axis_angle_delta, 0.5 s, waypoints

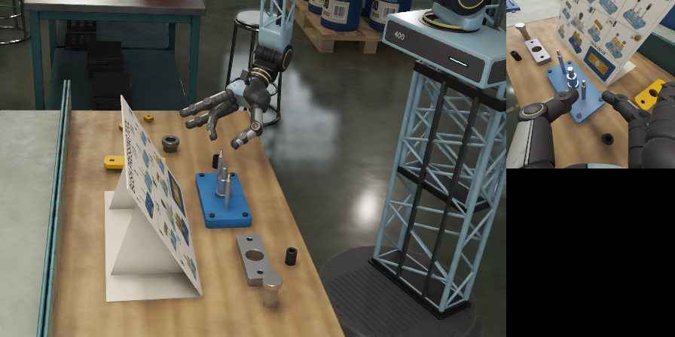R 648 -138 135, 73 37 -58, 47 -88 3, 41, tips 0 -34 176, 30 122 160, 0 31 178, -30 124 158. Camera 1528 1165 928, -52 -70 -49, -83 56 9

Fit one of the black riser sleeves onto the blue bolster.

position: -4.8 -7.8 -6.5; rotation: -0.10 0.07 -0.99 18.6; gripper: 4.1; thumb: 0.0 0.0 0.0; index: 0.0 0.2 -0.2; middle: 0.0 0.0 0.0; ring: 0.0 0.2 -0.2
